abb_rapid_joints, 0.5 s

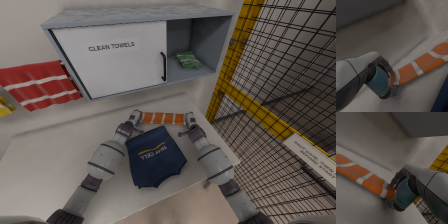R joints 15 17 -22 99 -21 -42 43, 713 -159 35, 49 -3 -87, 87 -5 49, 40, tips 21 28 153, 30 88 155, 6 89 154. L joints 16 23 -18 96 -3 -33 30, 736 226 36, 50 -3 -87, -87 5 -50, 40, tips 21 -28 153, 30 -89 154, 6 -88 155. Torso joints 562. Base. Head 0 46. Camera 118 0 763, 69 0 -72, 0 -100 0
T_ROB_R: MoveAbsJ [14.8,16.8,-21.9,99.4,-20.8,-41.5,42.8], vmax, fine, tool0;
T_ROB_R: g_MoveTo 40.1;
T_ROB_R: Set_thumb [21.2,28.0,153.0];
T_ROB_R: Set_index [29.7,88.2,154.8];
T_ROB_R: Set_middle [5.8,88.7,154.2];
T_ROB_L: MoveAbsJ [16.2,22.8,-17.8,96.0,-3.2,-33.1,29.7], vmax, fine, tool0;
T_ROB_L: g_MoveTo 40.5;
T_ROB_L: Set_thumb [21.3,-27.7,153.3];
T_ROB_L: Set_index [29.6,-88.6,154.5];
T_ROB_L: Set_middle [5.8,-88.5,154.8];
Set_torso [561.7];
Set_base [0.0,0.0,0.0];
Set_head [-0.1,46.0];

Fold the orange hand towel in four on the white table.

T_ROB_R: MoveAbsJ [13.9,16.9,-21.8,100.3,-21.1,-41.6,42.8], vmax, fine, tool0;
T_ROB_R: g_MoveTo 40.9;
T_ROB_R: Set_thumb [21.0,27.4,153.1];
T_ROB_R: Set_index [29.8,88.1,154.9];
T_ROB_R: Set_middle [5.7,89.0,154.3];
T_ROB_L: MoveAbsJ [15.3,23.0,-17.5,97.1,-3.4,-33.4,29.8], vmax, fine, tool0;
T_ROB_L: g_MoveTo 40.7;
T_ROB_L: Set_thumb [20.9,-27.4,153.4];
T_ROB_L: Set_index [29.6,-88.5,154.5];
T_ROB_L: Set_middle [5.9,-88.4,154.8];
Set_base [0.0,-0.1,0.0];
